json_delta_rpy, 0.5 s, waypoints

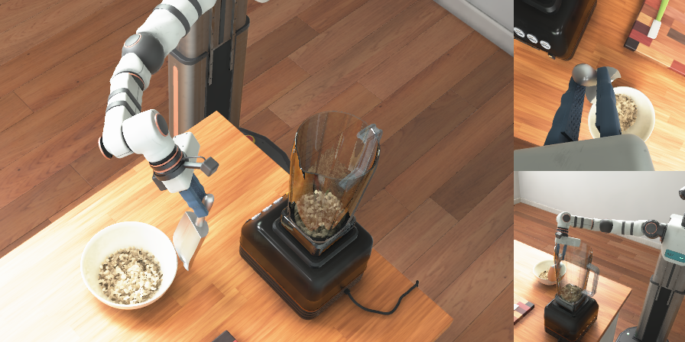R 434 -550 279, 54 17 -83, 58 -78 22, 21. Camera 1046 -1168 1661, -36 45 -82, 71 70 8

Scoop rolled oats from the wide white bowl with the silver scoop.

{"arm": {"position": {"x": -1.3, "y": -0.7, "z": 23.0}, "rotation": {"roll": -1.9, "pitch": 2.9, "yaw": -1.2}, "grip": 0.00}}
